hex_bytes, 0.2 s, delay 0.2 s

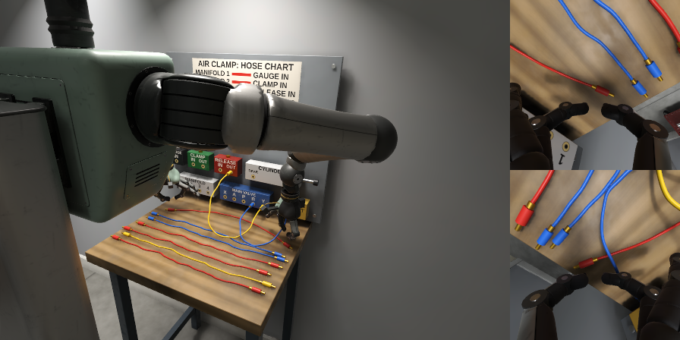R 126 558 815, 0 100 9, -39 -8 92, 17, tips 0 -18 129, 23 102 129, 0 16 130, -23 103 129. L -323 551 1025, 7 99 11, -95 10 -30, 16, tips 0 18 129, 23 -102 129, 0 -16 130, -23 -102 129. Base. Camera 604, 1 37 93, 100 -3 0

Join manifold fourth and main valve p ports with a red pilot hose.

7FC80A80B83B82BB54DED8008008008008008008008008008008008007FC7F48107B380F4B9DFF800800800800800800800800800800800800800800800
